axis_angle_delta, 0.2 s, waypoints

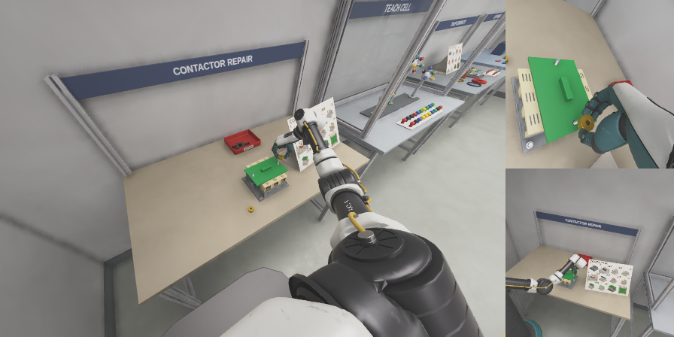R 515 -491 153, 0 1 -100, 71 70 0, 20, tips 15 30 124, 24 65 125, 6 64 125, -10 43 56, -22 42 50. Base. Head -32 46. Camera 61 -48 708, 59 -36 -72, -52 -85 0

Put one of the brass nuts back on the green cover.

position: 0.5 0.9 -1.0; rotation: -0.11 -0.12 0.99 2.6; gripper: 0.6; thumb: 0.2 1.7 -0.5; index: -0.1 -0.9 -0.2; middle: 0.0 -0.9 -0.3; ring: 0.0 0.0 0.0; little: 0.1 0.0 0.0
base: 0.0 0.0 0.0
